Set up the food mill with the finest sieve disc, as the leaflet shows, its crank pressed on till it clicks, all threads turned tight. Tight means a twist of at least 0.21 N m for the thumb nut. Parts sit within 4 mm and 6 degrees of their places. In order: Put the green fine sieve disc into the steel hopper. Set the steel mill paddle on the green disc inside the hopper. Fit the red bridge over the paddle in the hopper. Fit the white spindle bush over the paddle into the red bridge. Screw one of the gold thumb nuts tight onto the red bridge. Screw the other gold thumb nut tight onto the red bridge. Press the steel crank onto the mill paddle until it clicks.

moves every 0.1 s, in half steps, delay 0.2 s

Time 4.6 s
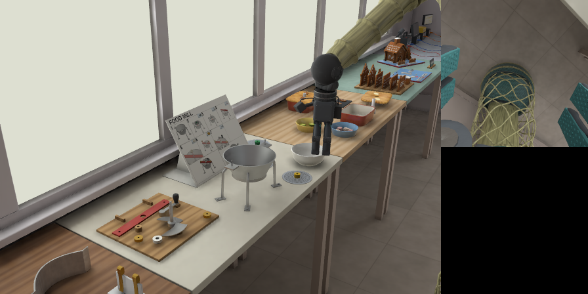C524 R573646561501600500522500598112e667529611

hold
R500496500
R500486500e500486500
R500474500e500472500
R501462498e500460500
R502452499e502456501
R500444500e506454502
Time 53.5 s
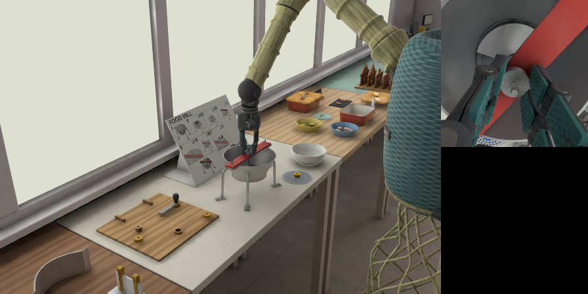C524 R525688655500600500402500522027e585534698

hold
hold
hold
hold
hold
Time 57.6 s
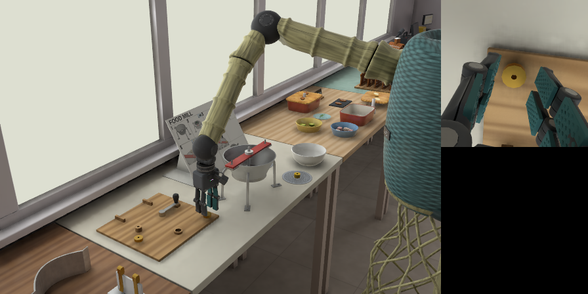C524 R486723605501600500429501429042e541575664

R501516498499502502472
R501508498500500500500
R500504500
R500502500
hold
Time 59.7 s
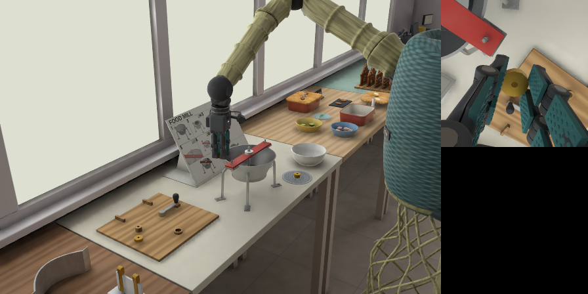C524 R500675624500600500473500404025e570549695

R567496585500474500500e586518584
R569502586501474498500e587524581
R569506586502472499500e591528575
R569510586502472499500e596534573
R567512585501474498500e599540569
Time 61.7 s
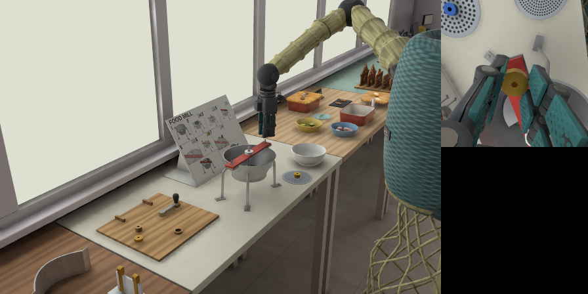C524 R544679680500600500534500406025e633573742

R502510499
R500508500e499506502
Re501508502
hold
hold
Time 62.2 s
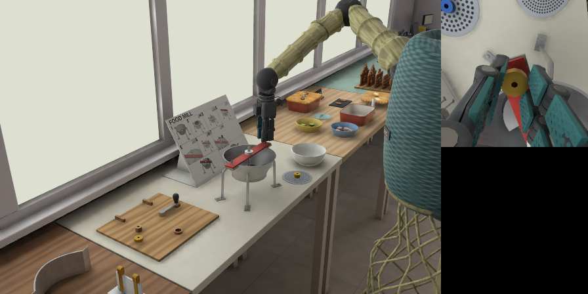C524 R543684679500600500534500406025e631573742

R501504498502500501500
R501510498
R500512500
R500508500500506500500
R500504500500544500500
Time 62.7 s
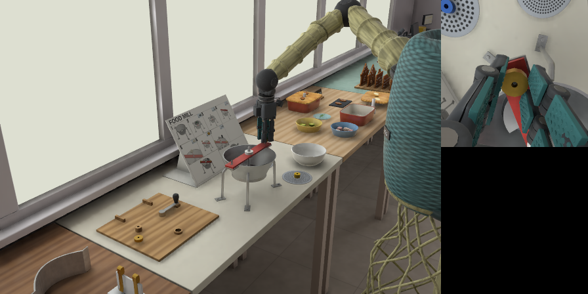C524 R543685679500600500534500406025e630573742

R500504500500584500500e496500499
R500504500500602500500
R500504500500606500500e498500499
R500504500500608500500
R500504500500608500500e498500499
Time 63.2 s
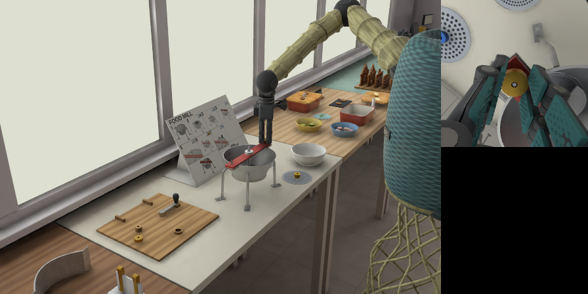C524 R543686679500600500485500401025e630573742

R500504500498606499500
R500504500498606499500e500500500
R500504500500608500500
R500504500500608500500e497496497
R500504500500608500500e500502500
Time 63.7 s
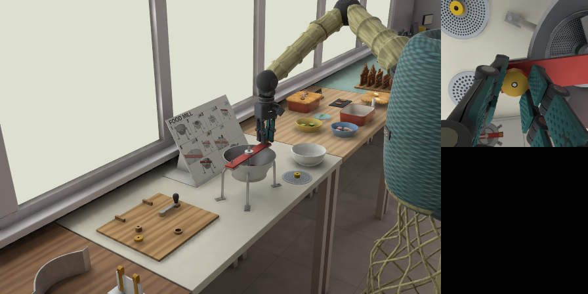C524 R543686679500600500409500457025e630572741

R500504500500608500500
R500504500498608499500e497494497
R500504500498606499500e497496497
R500504500501606498500e496498499
R500504500501608498500
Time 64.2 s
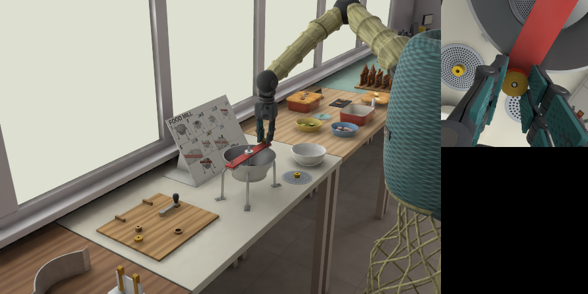C524 R543686679500600500415500552025e629571741

R500504500498608499500e497496497
R500504500500608500500e498498499
R500504500500608500500
R500502500498606499500e499496498
R500502500498606499500e499494498
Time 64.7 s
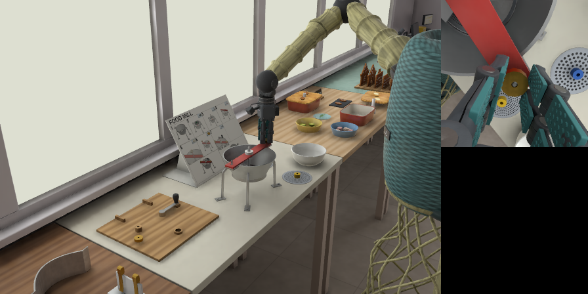C524 R543686679500600500486500599025e628569740

R500502500498608499500e497496497
R500502500500608500500e498498499
R500502500500608500500
R500502500500608500500e497494497
R500502500500608500500
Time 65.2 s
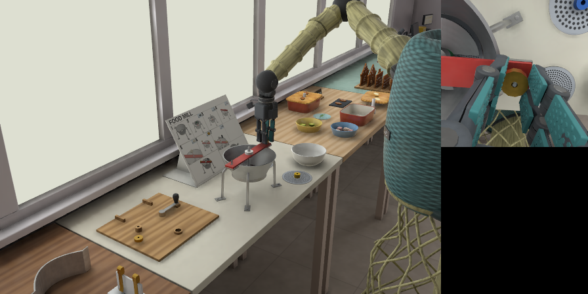C524 R543686679500600500580500559025e628568739

R500502500500608500500e497494497
R500502500500602500500
R500502500500578500500
R500502500500552500510e498498499
R500502500500530500500
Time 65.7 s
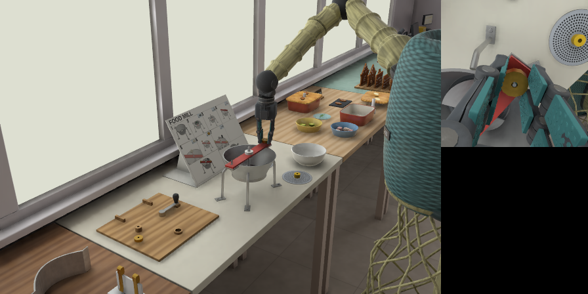C524 R543686679500600500594500467025e627565738

R500502500500516500500
R500500500
hold
hold
hold
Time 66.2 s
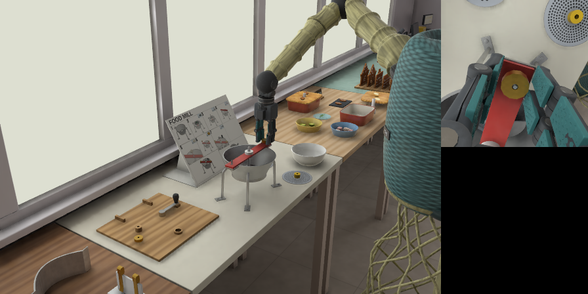C524 R543686679500600500582500443035e626565738

hold
R501500498500456500500e503506503
R501500498500412500500
R501500498500396500500e505510505
R501498498500396500500
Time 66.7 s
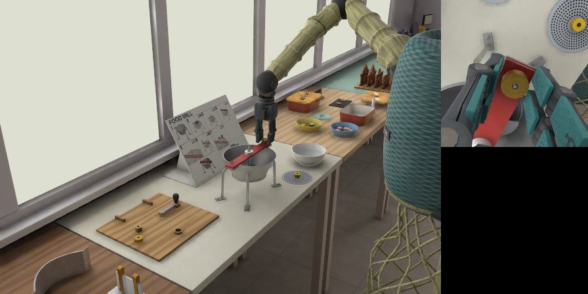C524 R543686679500600500592500462035e626565738

R501500498500394500500e505510505
R500498500500394500500
R500500500500394500500e507512506
R501498498502394501500
R501500498502394501500e505510505
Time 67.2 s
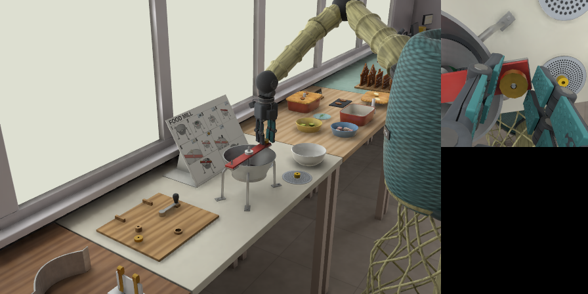C524 R543686679500600500583500555035e627567739

R499498498500394500500
R501500498500394500500e503508503
R501500498500394500500
R501500498500394500500e501508502
R500498500500394500500
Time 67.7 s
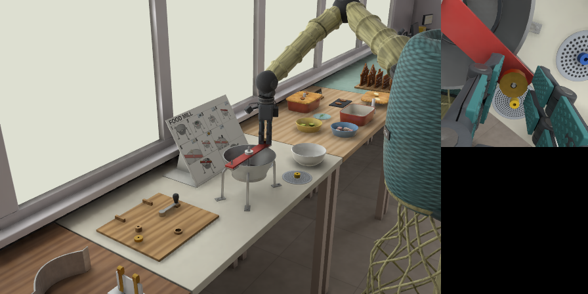C524 R543686679500600500500500600035e628569740

R500500500500396500500e507508506
R501500498502394501500
R501500498502394501500e501504502
R501498498500394500500
R501498498500394500500e503508503
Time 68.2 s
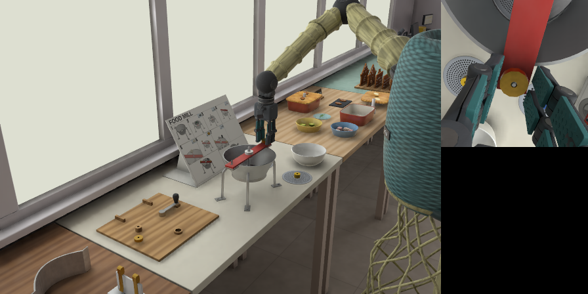C524 R543686679500600500417500556035e628570740

R501498498499394502500
R501500498500394500500e507508506
R500500500500394500500
R500500500500394500500e503506503
R499498498500394500500
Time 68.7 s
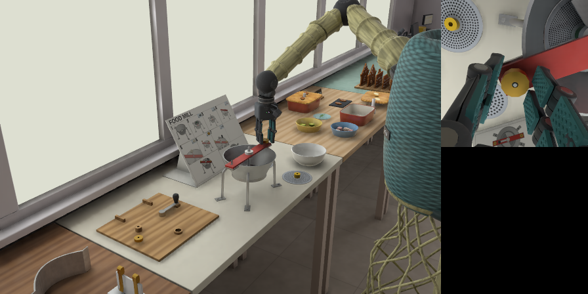C524 R543686679500600500404500471035e629572741

R501498498502394501500e498502499
R501498498501394502500
R501500498500396500500e503506503
R501498498500418500500
R500500500500448500479
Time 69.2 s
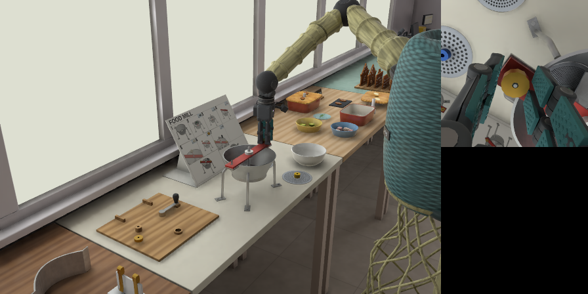C524 R543686679500600500480500402035e630573741

R501500498500472500500
R501498498500486500500
R500498500500524500500e500502500
R500498500500570500500
R500498500500598500500e500498500
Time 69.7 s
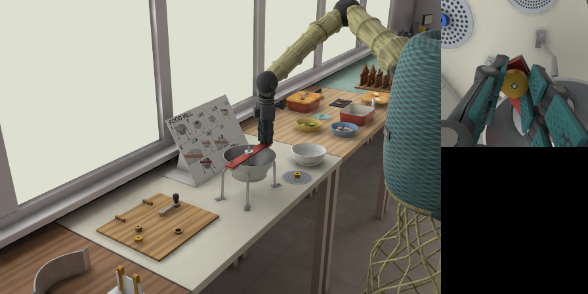C524 R543686679500600500515500401025e630573742

R500498500500606500500
R500498500500608500500e500500500
R500496500500608500500
R500496500500606500500e504498501
R500496500500604500500
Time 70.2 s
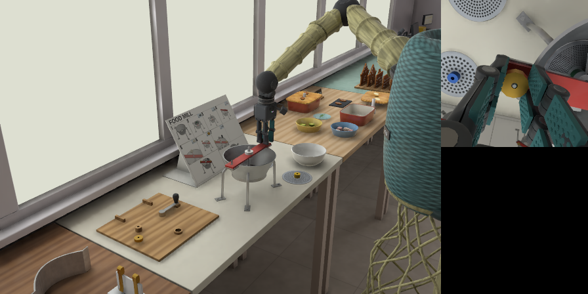C524 R543686679500600500439500420025e629572741

R500496500500606500500e502500501
R500496500498606499500
R500496500498606499500
R500496500500606500500e499492498
R500496500500606500500
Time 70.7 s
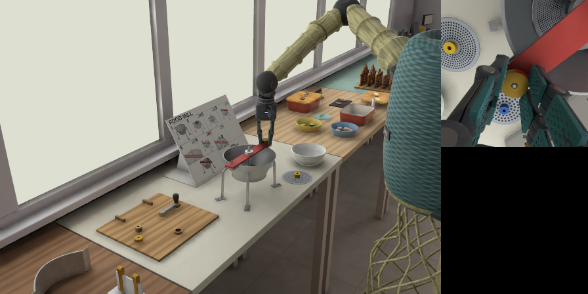C524 R543686679500600499401500515025e629572741

R500496500500606500500e501496498
R500496500501604498500e497496497
R500496500501604498500
R500496500500606500500e497492497
R500496500500606500500
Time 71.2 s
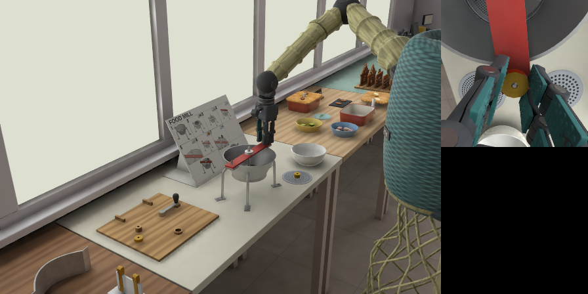C524 R543686679500600500457500590025e629571741

R500496500498604499500e499494498
R500496500498604499500e501498498
R500496500500606500500e501498498
R500496500500606500500
R500496500500604500500e499494498
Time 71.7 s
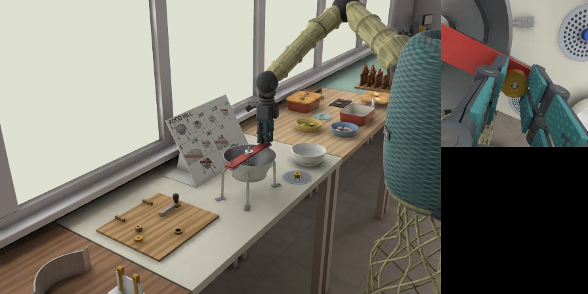C524 R543687679500600500551500586025e628568740

R500496500500604500500
R500496500500606500500e499492498
R500496500500606500500
R500496500500606500500e501492498
R500496500500592500500
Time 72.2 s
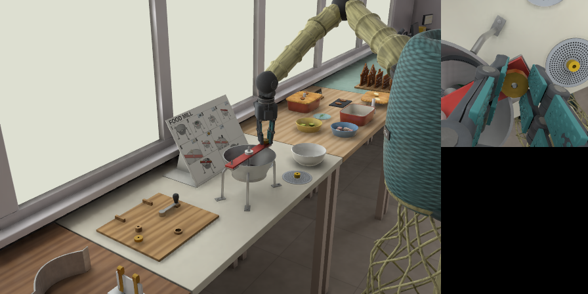C524 R543687679500600500600500507025e627566739

R500496500500566500500
R500496500500540500510e502498501
R500496500500522500500
R500496500500512500500
hold
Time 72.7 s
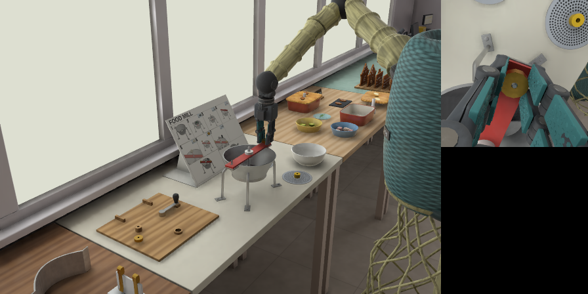C524 R543686679500600501584500446028e626565738

hold
hold
hold
R501498498500456500500
R501498498500412500500e507508506
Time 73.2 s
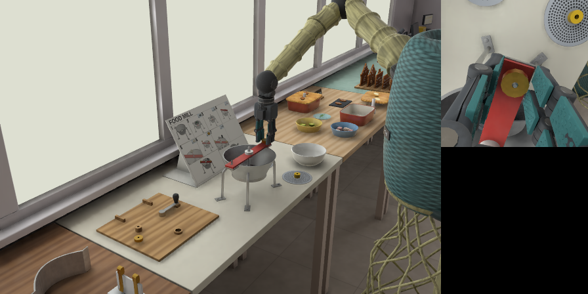C524 R543686679500600500582500443035e626565738

R501500498500394500500
R500500500500394500500e507512506
R500498500500394500500
R501500498500396500500e507510506
R501500498500394500500
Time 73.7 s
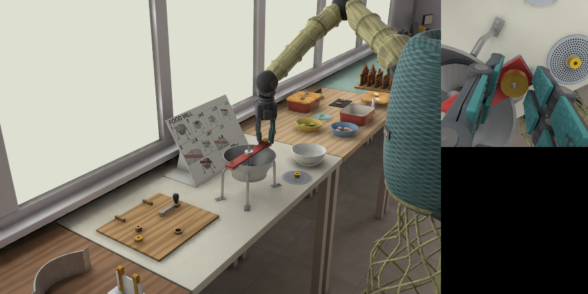C524 R542686679500600500598500520035e627566739

R501500498500394500500e505510505
R501498498502394501500
R501498498502394501500e505510505
R501498498500394500500
R500500500500394500500e503508503
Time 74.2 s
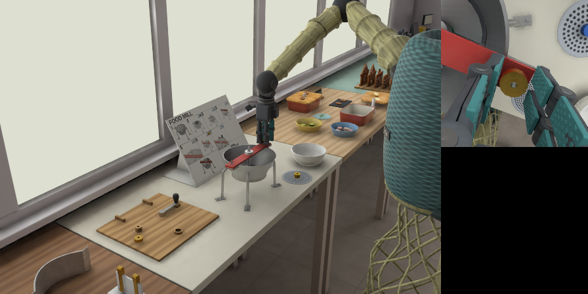C524 R543686679500600500538500593035e628568740

R500500500500394500500
R501500498500394500500e503508503
R501498498500394500500
R501498498500394500500e501506502
R501498498499394502500
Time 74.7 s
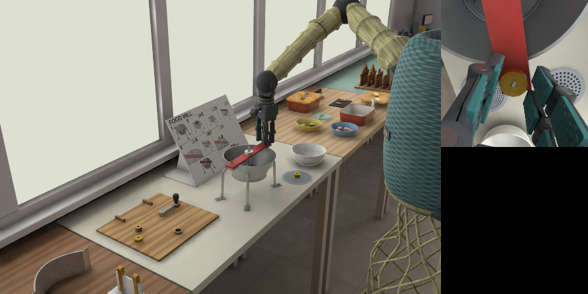C524 R543686679500600500444501583035e629570740

R501500498499394502500e503508503
R501500498502394501500e501506502
R501500498502396501500
R501500498500396500500e501504502
R500498500500394500500
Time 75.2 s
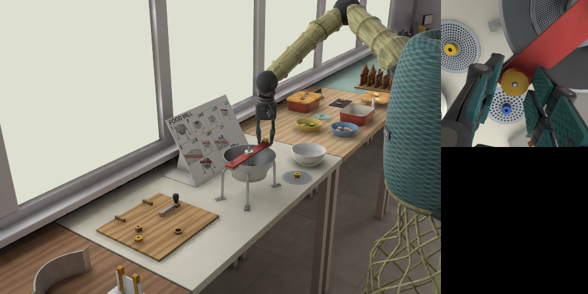C524 R543686679500600500400500499035e629572741

R500498500500394500500e503506503
R499498498500394500500
R501500498500394500500e503506503
R501498498501394502500
R501498498499396502500e502506501
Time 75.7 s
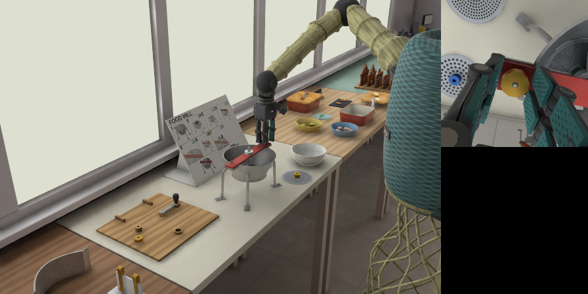C524 R543686679501600500445500417035e629572741

R500498500500416500500
R500500500500448500479e500504500
R499500498500472500500
R501500498500486500500
R500500500500524500500e500502500
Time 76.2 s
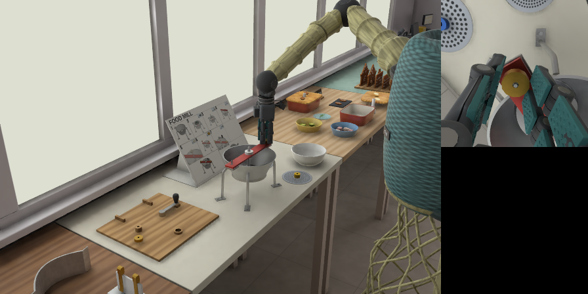C524 R543686679500600500514500401026e630573742

R500500500500570500500e500502500
R500500500500598500500
R500500500500606500500e497494497
R500500500500606500500e500500500
R500500500500606500500e498500499
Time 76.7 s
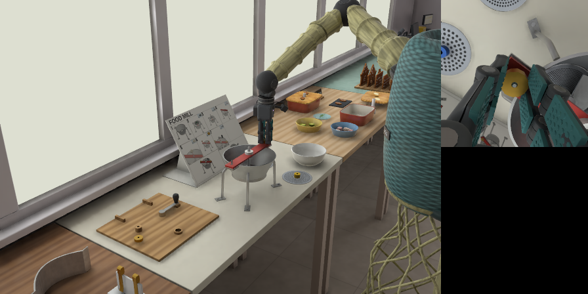C524 R543686679500600500475500403025e630573741

R500500500500606500500e495498496
R500500500500604500500
R500500500498604499500e499498498
R500500500498606499500e500500500
R500500500500606500500e498500499
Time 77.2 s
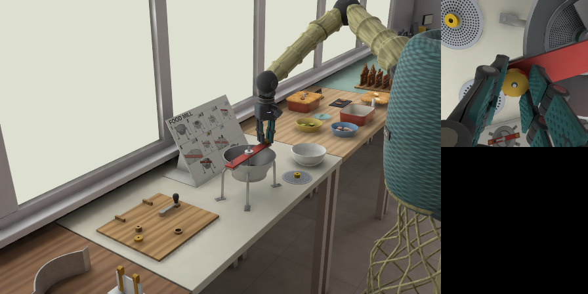C524 R543686679500600500403500476025e629572741

R500500500500606500500
R500500500500606500500e499496498
R500500500501604498500
R500500500498604499500e499496498
R500500500498606499500e502498501
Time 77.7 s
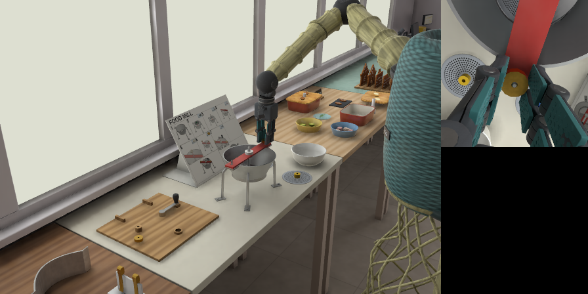C524 R543686679500600500426500567025e629571741

R500500500498606499500e497498497
R500500500499606498500e495494496
R500500500498606499500e499496498
R500500500500604500500e500498500
R500500500500604500500
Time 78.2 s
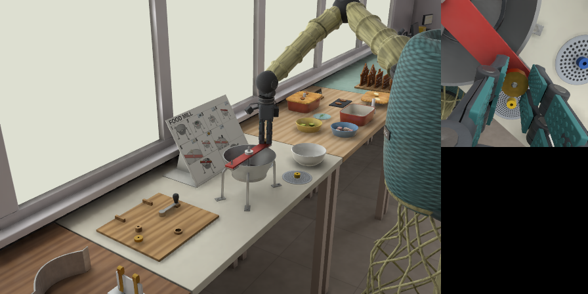C524 R543686679500600500514500599025e628569740

R500500500500606500500e497494497
R500500500500606500500
R500500500498604499500e499496498
R500500500498604499500e499496498
R500498500500606500500e499496498
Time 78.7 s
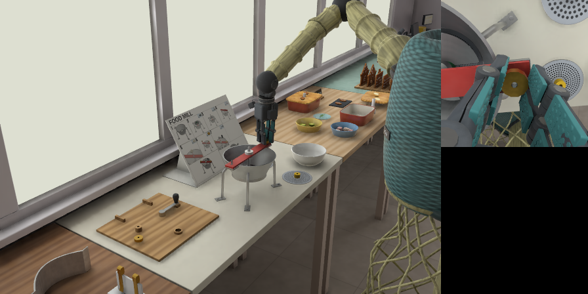C524 R543686679500600500590500544025e627567739

R500498500500606500500
R500498500500594500500e497492497
R500498500500566500500
R500498500500540500510
R500498500500522500500
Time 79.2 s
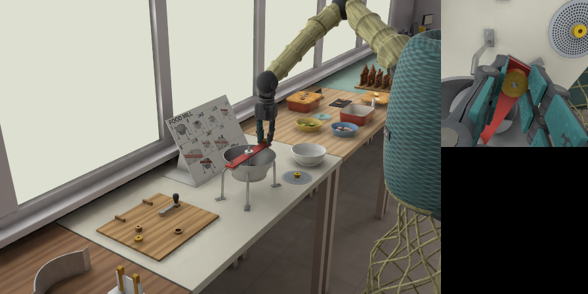C524 R543686679500600500593500463025e627566739

R500498500500512500500
R501500498
hold
hold
hold
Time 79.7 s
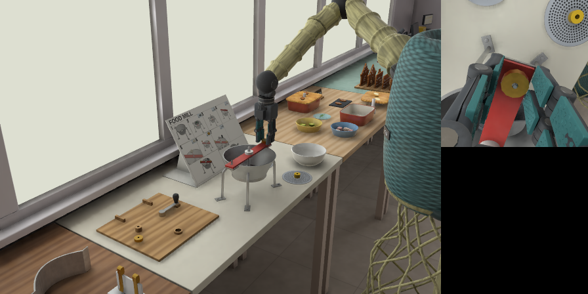C524 R543686679500600500583500444035e626565738

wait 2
R501498498500456500500e503508503
R501498498500412500500e505512505
R501500498500394500500e505512505
R500500500502394501500e501510502
R501500498502394501500
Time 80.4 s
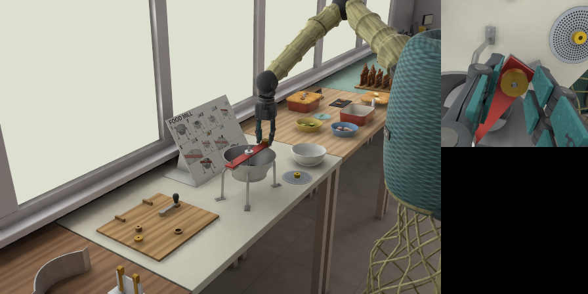C524 R543686679500600500598500482035e627566739

R501498498500394500500e503508503
R501498498500394500500
R500500500500396500500e505510505
R500498500500396500500
R501500498500398500500e503508503
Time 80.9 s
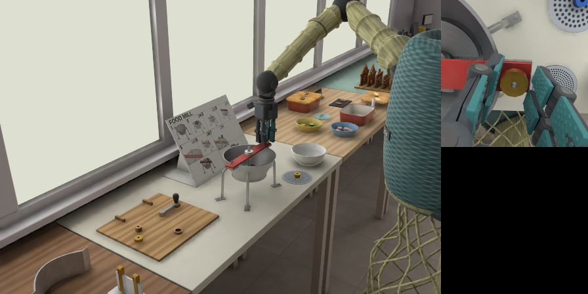C524 R543686679500600500570500572035e628568739

R499500498502398501500e503510505
R501500498502396501500
R501498498500394500500e501504502
R501498498500394500500
R501500498500394500500e503506503
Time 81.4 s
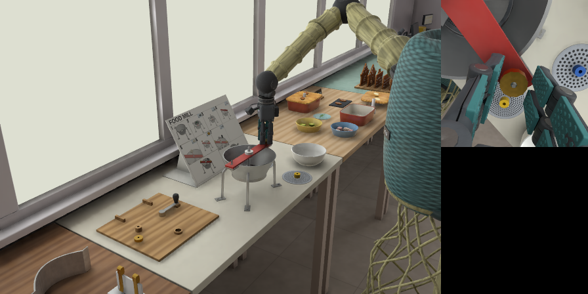C524 R543686679500600500481500598035e628570740

R501500498500394500500
R501500498500394500500e501508502
R500498500499394502500
R500500500499394502500e505508504
R501498498502394501500
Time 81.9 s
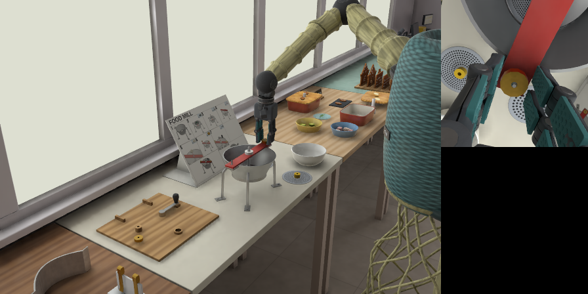C524 R543686679501600500408501539035e629571741

R501498498502394501500e498502499
R499498498500394500500
R501500498500394500500e501508502
R500500500500394500500
R501500498500396500500e507508506
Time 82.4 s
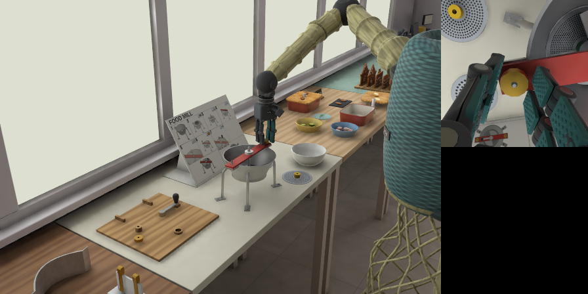C524 R542686679501600500411500454035e629572741

R501498498499396502500
R501498498499394502500e502506501
R500498500502414501500
R501500498502444501479
R501500498500470500500e500506500
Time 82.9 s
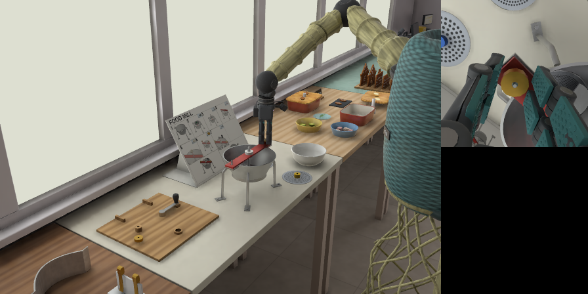C524 R543686679500600500497500400035e630573742

R501500498500484500500
R500500500500520500500
R501500498500566500500e498498499
R500500500500596500500
R500500500500606500500e500498500
